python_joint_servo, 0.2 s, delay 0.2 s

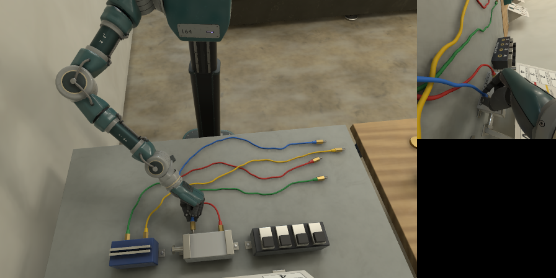R joints 72 27 -112 81 22 -11 6, 613 31 43, 64 1 -77, -2 100 0, 0, tips 13 35 125, 16 56 126, 6 45 62, -10 43 56, -22 42 51. Torso joints 842. Base. Camera 843 141 910, -53 -8 -85, -10 99 -4
arm.servo_j([1.252, 0.466, -1.961, 1.414, 0.385, -0.185, 0.101])
arm.gripper.move(0.000)
arm.move_thumb(0.013, 0.035, 0.125)
arm.move_index(0.016, 0.056, 0.126)
arm.move_middle(0.006, 0.045, 0.062)
arm.move_ring(-0.010, 0.043, 0.056)
arm.move_little(-0.022, 0.042, 0.051)
torso.move(0.842)
base.move(0.000, 0.000, 0.000)

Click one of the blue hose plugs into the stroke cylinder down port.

arm.servo_j([1.278, 0.435, -2.000, 1.357, 0.409, -0.129, 0.097])
arm.move_thumb(0.016, 0.049, 0.120)
arm.move_index(0.018, 0.042, 0.121)
arm.move_middle(0.006, 0.045, 0.063)
arm.move_little(-0.021, 0.042, 0.051)
